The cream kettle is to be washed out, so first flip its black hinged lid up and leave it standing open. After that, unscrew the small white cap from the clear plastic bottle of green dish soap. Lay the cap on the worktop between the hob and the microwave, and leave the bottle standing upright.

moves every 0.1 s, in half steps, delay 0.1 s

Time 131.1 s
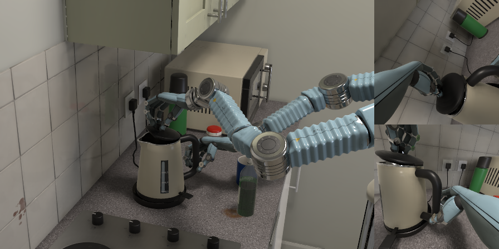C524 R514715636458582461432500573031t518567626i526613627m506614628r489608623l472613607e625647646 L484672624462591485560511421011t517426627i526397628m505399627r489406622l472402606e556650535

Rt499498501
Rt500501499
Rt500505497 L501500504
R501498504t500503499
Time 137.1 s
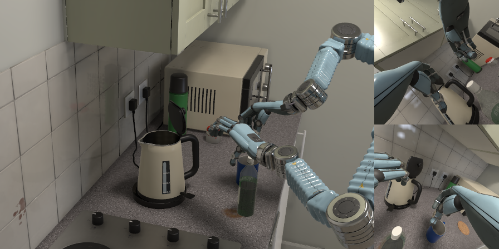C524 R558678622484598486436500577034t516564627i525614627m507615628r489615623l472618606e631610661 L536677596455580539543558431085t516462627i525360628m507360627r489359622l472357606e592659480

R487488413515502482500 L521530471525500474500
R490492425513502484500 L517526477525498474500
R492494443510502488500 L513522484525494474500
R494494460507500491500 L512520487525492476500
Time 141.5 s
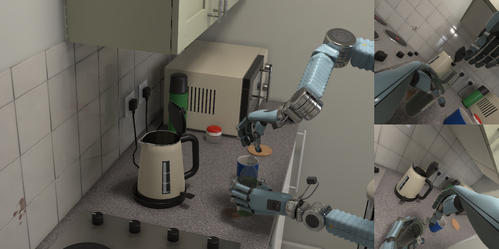C524 R555675601500600500439500579034t516564627i525614627m507615628r489615623l472618606e617607632 L556709601495509599600500505061t516449628i525371627m507372627r489372622l472370606e655697513

Lt500490500i499506500m500501500
Lt500487500i499508500m500504499r500502500
Lt500490500r500503500
L500500500t500491500i500510500m500506500l500502500
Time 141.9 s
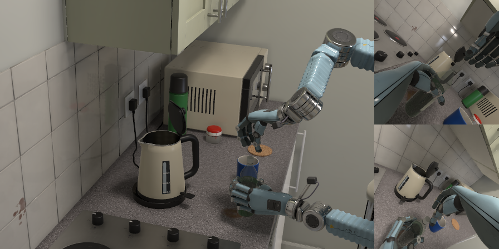C524 R555675601500600500439500579034t516564627i525614627m507615628r489615623l472618606e617607632 L556709601495509599600500505055t516444628i525373627m507372627r489372622l472374606e655697513

hold
Lr500503500
R500502500r500498500l500497500 Lt500493499m500505499r500503500
R500512500t500502500i500498500m500499500
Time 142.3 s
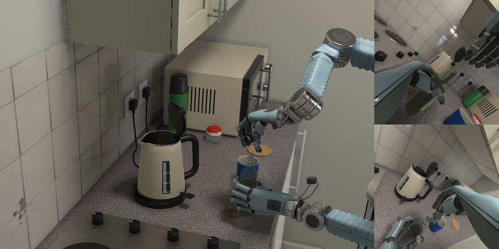C524 R555675601500600500439500579034t516564627i525614627m507615628r489615623l472618606e617607632 L556709601495509599600500505052t516442628i525374628m507374628r489373622l472375606e655697513

R500524500m500497500
R501532502t500503500i500498500m500498500
R499534503t500499500
R498532501t500504499i500497500m500498499
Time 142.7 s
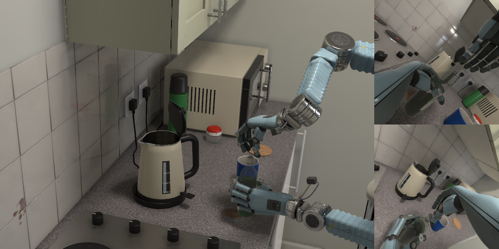C524 R555681601500600500439500579029t516566627i525612627m507612628r489613623l472615606e616610631 L556709601495509599600500505053t516443628i525374628m507374628r489373622l472375606e655697513

R500528500t500500499i500499500m500499500
R502516499
Ri500501500
R501500502
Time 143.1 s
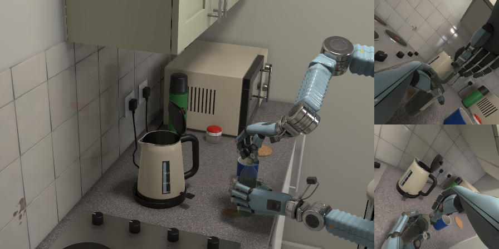C524 R555686601500600500439500579027t516568626i525611627m507612628r489613623l472615606e616613630 L556709601495509599600500505053t516443628i525374628m507374628r489373622l472375606e655697513

Rt500501502i500495500m500495500r500495500l500495500
Rt500504500
Rt500505500i500495500m500495500r500495500l500495500
Rt500505499i500495500m500495500r500495500l500495500
Ri500495500m500495500r500495500l500495500
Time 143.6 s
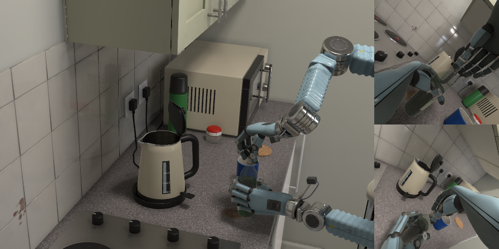C524 R555686601500600500439500579019t516571627i525606627m507607628r489608623l472610606e616613630 L556709601495509599600500505053t516443628i525374628m507374628r489373622l472375606e655697513

Rt500501501i500495500m500494500r500495500l500495500
Rt500499500i500498499m500499499r500494500l500495500
Rt500506498i499495498m499498498
Rt501514496i498493498m499497498
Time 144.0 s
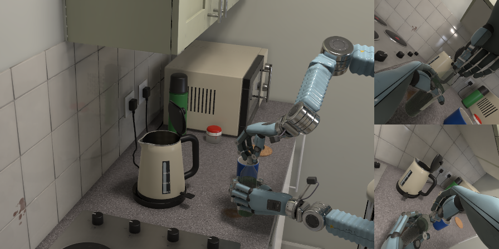C524 R555686601500600500439500579014t516572628i525602627m507602628r489602623l472604606e616613630 L556709601495509599600500505053t516443628i525374628m507374628r489373622l472375606e655697513

Rt501515496i498492498
Ri499490498m500495499r500499500l500499500
Rt501513495m500494499
Rt502516492i498486497m500489498r500495500l500495500
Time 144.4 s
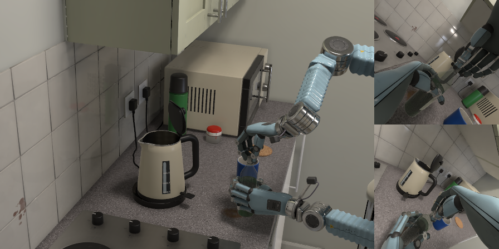C524 R555686601500600500439500579011t516575627i525602627m506603627r489599623l472601606e616613630 L556709601495509599600500505053t516443628i525374628m507374628r489373622l472375606e655697513

Ri498486497r500495500
hold
R502498499500498500500
R500498500500486500500 L500500500500506500500
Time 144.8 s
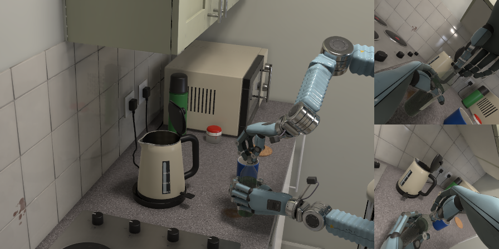C524 R555686601500600500439500579010t516575626i526600627m506603627r489594623l472597606e616613630 L556709601495509599600500506053t516443628i525374628m507374628r489373622l472375606e655697513

R500498500499470498500 L498500501500512500500
R500498500499456498500 L498500501500516500500
R502498499498446501500 L498500501500520500500
R502498499498442501500 L497500499500520500500
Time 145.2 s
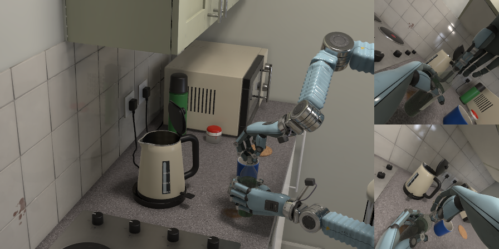C524 R554686601500600501424500565009t516575626i526600627m506602627r489594623l472597606e618611636 L556709601502509600600500498053t516443628i525374628m507374627r489373622l472375606e648696507

R502498499497442499500 L497500499500520500500
R501498502499444498500 L496500499500522500500
R501498502499444498500 L496500501500522500500
R500498500497444499500 L498500501500520500500e435474468
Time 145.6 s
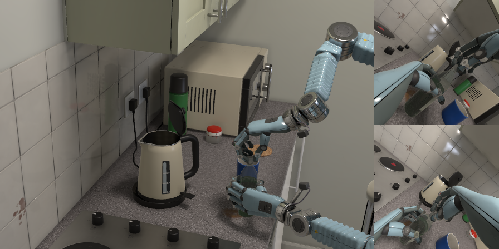C524 R555686601500600501403499526009t516575626i526600627m506603628r489594623l472597606e624606650 L556709601518509598598500482053t516443628i525374628m507374627r489373622l472375606e633691495

R503498501497442499500 L498500501500520500500
R503498501499442498500 L498500501500522500500
R500498500499444498500 L496500499500522500500
R498498501499444498500 L496500499500520500500
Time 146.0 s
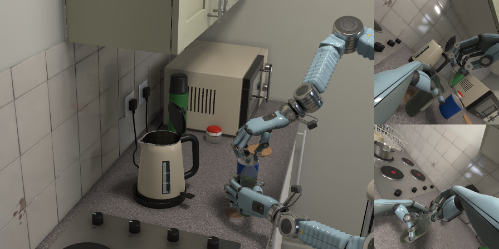C524 R555686601500600501402500482010t516575626i526600627m506603628r489594623l472597606e632604661 L557709601533509594594500467053t516443628i525374628m507374627r489373622l472375606e619684488

R501498502497444499500 L496500499500520500500e443468491
R501498502497444499500 L496500499500522500500
R498498501499444498500 L496498499498522501500
R497498499499444498500 L496498499498520501500
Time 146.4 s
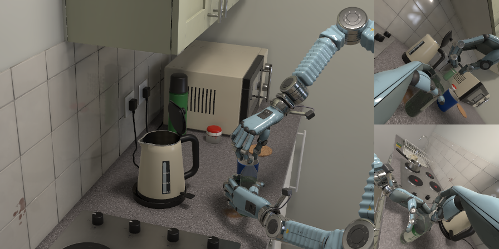C524 R555686601499600500418500442010t516575626i526600627m506603628r489594623l472597606e633596659 L557709601548508587588500452053t516443628i525374628m507374627r489373622l472375606e605677486

R500496500501444497500 L496500499500520500500
R503498501501452497500 L498500501500518500500
R503498501501464497500t502512495i498491497m500492498 L498500501498514501500
R503498501502480499500t501504498i499497499m500497499
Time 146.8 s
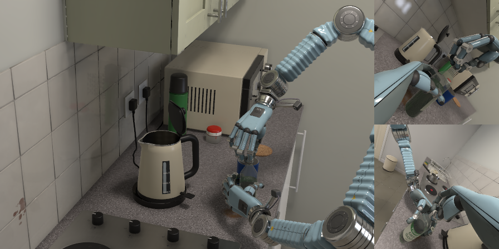C524 R554686601500600500448500414010t516575626i526600627m506603628r489594623l472597606e626593647 L556709600560508579580500440053t516443628i525374628m507374627r489373622l472375606e594671487

Rt500499500i500501500m500501500r500501500l500501500
Rt500497500i500503500m500504500r500504500l500504500
R502498499t500497502i500505500m500506500r500506500l500506500
Rt500495499i500510500m500508500r500515500l499515500
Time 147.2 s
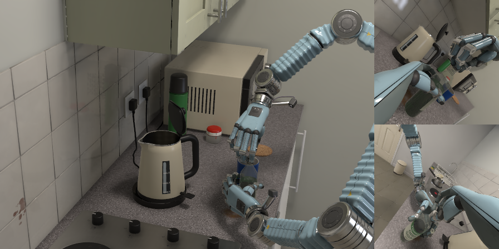C524 R555685601500600501456500410014t516572626i526602627m506604628r489595623l472598606e625595645 L556709600563509577578499437053t516443628i525374628m507374627r489373622l472375606e592670488

Ri499508500m500504500r500512500l501512500
Rt500500499i499504500r500509500l501509499
Rt500500501i499500500
Ri500499500l500501500 Lt499492499m500504500r500503500
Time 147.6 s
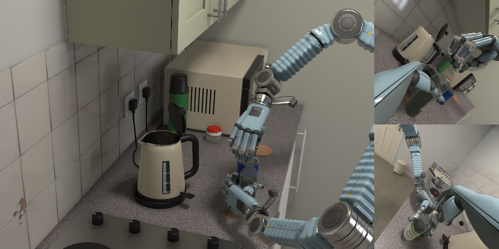C524 R555685601500600501456501410025t516569626i525611627m506610628r489609623l472612606e625594645 L556709600562509578578499437053t516443628i525374628m507374627r489373622l472375606e592670488

Rt500497500i500499500
Rt501503498
R500496500500502500500t501495499i500505500m500505500r500506500l500505500
R500480500500514500500 L503500501500496500500
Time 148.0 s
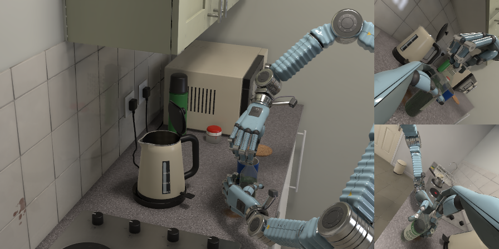C524 R555685601500600501456501410026t516567627i525610627m506610628r489610623l472613606e625594645 L556709600562509578578499437053t516443628i525374628m507374628r489373622l472375606e592670488

R500468500498530501500 L503500501500490500500
R503474501498544501500 L504500499500484500500
R503490501500554500500l500501500 L504500501500480500500
R500498500500556500500 L504500501500478500500
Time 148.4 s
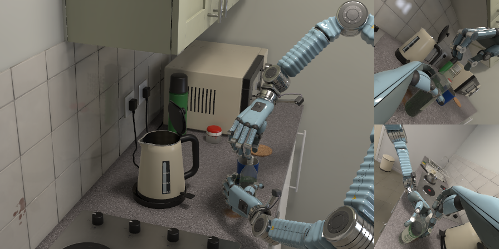C524 R554681601500600500438500421035t517564627i525615627m506615628r489616623l472618606e629588648 L556709600557509582582499443053t516443628i525374628m507373628r489373623l472375606e597672487

R500500500500556500500 L504500501500478500500
R501502502500556500500e519554559 L504500501503480501500
R501500504500558500500 L504500501503480501500
R499498503501558502500 L504500501500478500500
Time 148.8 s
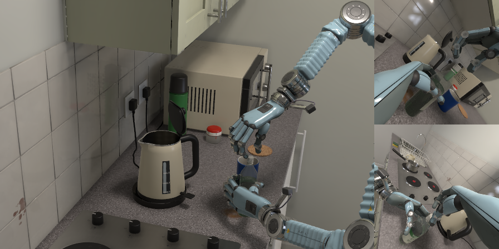C524 R555681601501600500411501455035t517564627i525615627m506615628r489616623l472619606e635593659 L556709600543509590590500457053t516443628i525374628m507373628r489373623l472375606e609679486

R498498501501558502500 L504500501500478500500
R500500500501556502500 L504500501500480500500
R500502500500556500500e464506454 L503500501500480500500
R498502501502558499500 L503500501500480500500
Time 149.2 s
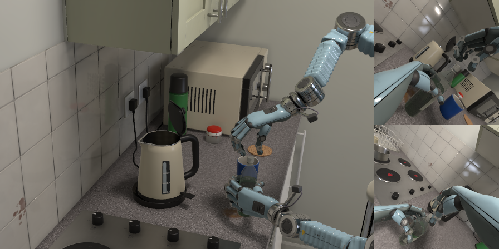C524 R555680601500600500400500502035t517564627i525615627m506615628r489616623l472619606e629602656 L556709601526509596596500473053t515443628i525374628m507373628r489373623l472375606e627689492

R498502501502558499500 L504500501500478500500
R500502500502558499500 L504500501502478499500
R500500500502556499500 L503500501500480500500
R497500499502556499500 L503500501500480500500
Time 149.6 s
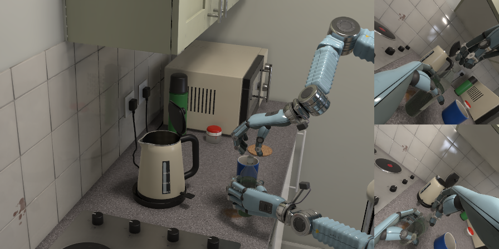C524 R555680601500600500408501540035t517564627i525615627m506615628r489616623l472619606e623603646 L556709601512509599599500488053t515443628i525374628m507373628r489373623l472375606e639693499

R497502499503556501500 L503500501500480500500
R500502500503548501500 L505500502500482500500
R500500500500536500500 L503500501500486500500
R500500500500520500500
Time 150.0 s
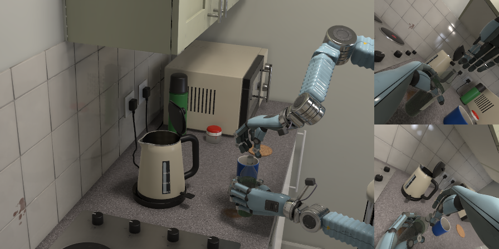C524 R555681601500600500432500573035t517564627i525615627m506615628r489616623l472619606e617606633 L556709601498509600600500502053t515443628i525374628m507373628r489373623l472375606e652696510

L501500502502498499500
hold
hold
R501510502t499500500r500497500l500496500
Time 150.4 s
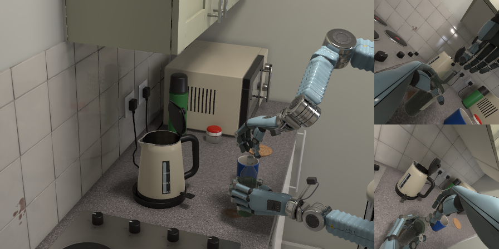C524 R555681601500600500439500579035t517564627i525615627m506615628r489616623l472619606e616607630 L556709601494509599600500506053t515443628i525374628m507373628r489373623l472375606e655697513

R500520500t500503500i500498500m500499500
R500524500i500497500m500497500l500497500
R500520500t500504500m500498500
R500512500t500499500i500499500m500500499
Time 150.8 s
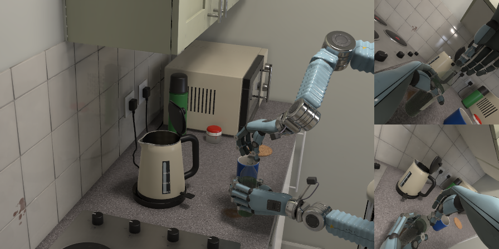C524 R555684601500600500438500579032t516565627i525614627m506614628r489613623l472615606e616609629 L556709601495509599600500505053t515443628i525374628m507373628r489373623l472375606e655697513

Rt500504499i499496499m500497499
Rt500499500i500499500m500499500
Rt500502501i500495500m500495500r500495500l500495500
Rt500505500i500496501m500495501
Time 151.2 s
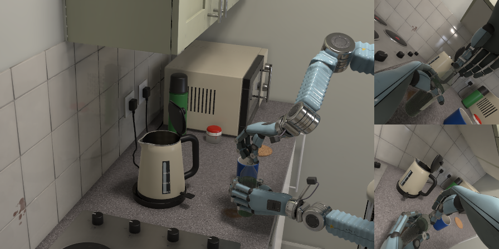C524 R555686601500600500438500579027t516567627i525611627m506611627r489613623l472615606e616610629 L556709601495509599600500505053t515443628i525374628m507373628r489373623l472375606e655697513

Rt500506499i500495500m500495500r500495500l500495500
Rt500505499i500495500m500495500r500495500l500495500
Rt500501501i500495500m500495500r500495500l500495500
Rt500497501i500495500m500495500r500495500l500495500
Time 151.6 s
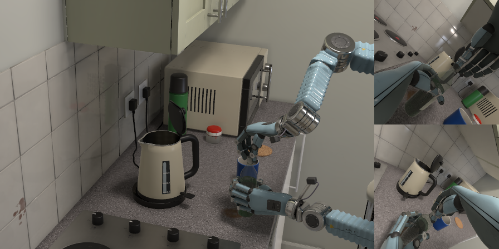C524 R555686601500600500438500579015t516573626i525605627m506605627r489606623l472608606e616610629 L556709601495509599600500505053t516443628i525374628m507373628r489373623l472375606e655697513

Ri500501500m500495500r500495500l500495500
Rm500495500r500495500l500495500
Rt500501500i500499500m500501500r500495500l500495500 Lt501492500
Rt500511497i499495499m500500499
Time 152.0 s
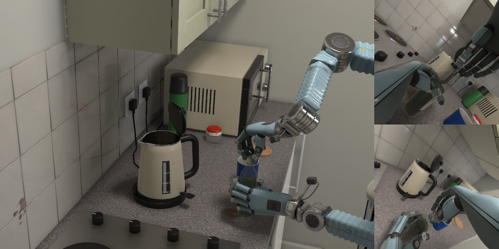C524 R555686601500600500438500579016t516570627i525605628m506600628r489600623l472601606e616610629 L556709601495509599600500505053t515443628i525374628m507373628r489373623l472375606e655697513

Rt500514496i499493498m500499499
hold
R502498499500498500500t501510497i499493498m500496499
R500498500500486500500t502511496i499491498m500495498 L500500500500506500500
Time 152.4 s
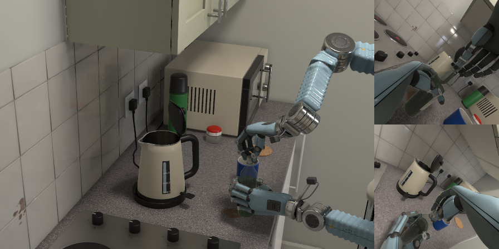C524 R555686601500600500438500579011t515575626i525603627m506602627r489597623l472599606e616610629 L556709601495509599600500505052t516442628i525374628m507374628r489373623l472375606e655697513

R500498500500472500500t502512496m500494498 L500500500500512500500
R500498500500456500500i499490497 L498500501500516500500
R500498500500446500500t502514495i498489497m500493498 L497500499500518500500
R501498502498444501500t502516494i498488497 L497500499500520500500
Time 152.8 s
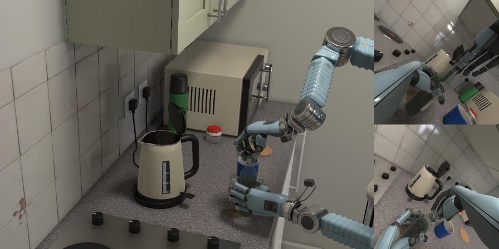C524 R554686601500600501420499560010t516576626i525603627m506602627r489597623l472599606e618607635 L556709601504509600600500496052t516442628i525374628m507374628r489373623l472375606e648696506

R503498501497444499500 L497500499500522500500
R502498499499442498500 L497500499498522501500
R500498500500442500500t503515494m500492497 L498500501498520501500
R501498502498444501500 L498500501500520500500
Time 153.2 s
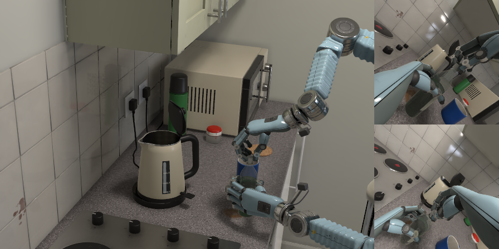C524 R555686601500600501402500520010t515576626i525603627m506603628r489597623l472599606e624603649 L556709601520509598598500480052t517442628i525374628m507374628r489373623l472375606e633691495

R501498502497444499500 L498500501500522500500
R500498500499442498500 L497500499500522500500
R500498500500442500500 L497500499500520500500
R502498499498444501500 L498500501500520500500
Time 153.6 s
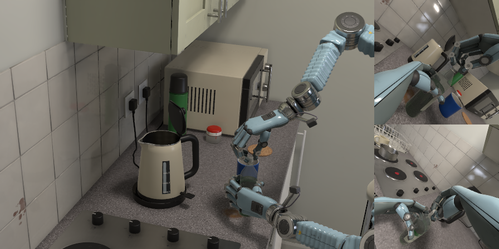C524 R555685601500600501403500477010t516576626i525603627m507602627r489597623l472599606e632601659 L557709600535508593594500465052t517443628i525374628m507374628r489373623l472375606e618684488

R500500500497444499500 L496500501500522500500e442468492
R499498498499444498500 L496500499498522501500
R499498498499444498500 L496500499498520501500
R499498498500442500500 L497500499500520500500
